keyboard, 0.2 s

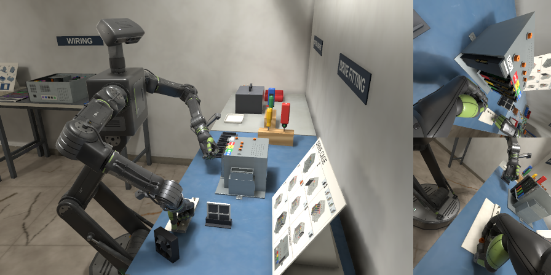R -115 675 892, -1 100 0, 21 0 98, 9, tips 18 29 107, 18 64 108, 7 43 74, -10 40 66, -21 39 60. L 5 565 1257, -6 -4 -100, -53 -85 7, 0, tips 15 -44 124, 21 -54 126, 4 -51 125, -13 -51 121, -28 -53 109. Base. Camera 676, -1 37 93, 100 3 0

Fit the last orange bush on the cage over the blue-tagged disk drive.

R> x1
